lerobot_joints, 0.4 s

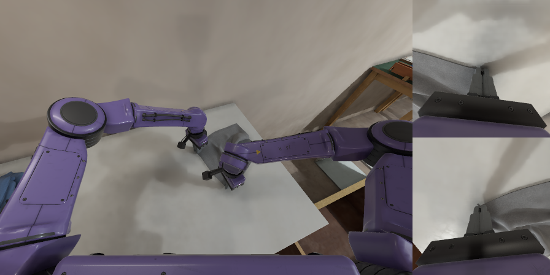R joints 98 37 67 126 60 85 -53, 356 -86 838, 0 0 -100, 89 45 0, 4. L joints 104 10 52 79 -48 -70 28, 535 41 816, 0 0 -100, 75 66 0, 5. Torso joints 716. Base. Head 0 52. Camera 125 0 1426, 62 0 -78, 0 -100 0
{"right_j1.pos": 98.4, "right_j2.pos": 37.3, "right_j3.pos": 66.7, "right_j4.pos": 125.7, "right_j5.pos": 60.3, "right_j6.pos": 84.9, "right_j7.pos": -53.4, "right_grip.pos": 4, "left_j1.pos": 103.8, "left_j2.pos": 10.4, "left_j3.pos": 52.3, "left_j4.pos": 79.2, "left_j5.pos": -47.8, "left_j6.pos": -70.0, "left_j7.pos": 28.4, "left_grip.pos": 6, "t1.pos": 716.2, "forward.pos": 0.0, "left.pos": 0.0, "turn_left.pos": 0.0, "pan.pos": -0.1, "tilt.pos": 51.6}

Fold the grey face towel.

{"right_j1.pos": 100.3, "right_j2.pos": 37.4, "right_j3.pos": 67.3, "right_j4.pos": 126.3, "right_j5.pos": 62.0, "right_j6.pos": 85.7, "right_j7.pos": -57.4, "right_grip.pos": 1, "left_j1.pos": 106.1, "left_j2.pos": 11.4, "left_j3.pos": 53.1, "left_j4.pos": 81.0, "left_j5.pos": -46.4, "left_j6.pos": -71.8, "left_j7.pos": 26.9, "left_grip.pos": 7, "t1.pos": 716.1, "forward.pos": 0.1, "left.pos": 0.0, "turn_left.pos": 0.0, "pan.pos": 0.0, "tilt.pos": 51.6}
